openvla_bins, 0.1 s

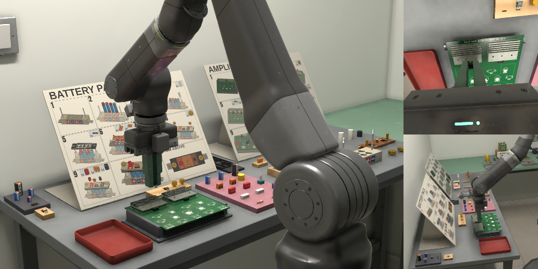R -108 101 1315, 1 96 28, 77 -19 61, 9. Base. Camera 529, -1 -96 -27

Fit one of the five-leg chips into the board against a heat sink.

128 137 127 128 128 128 0 128 128 128
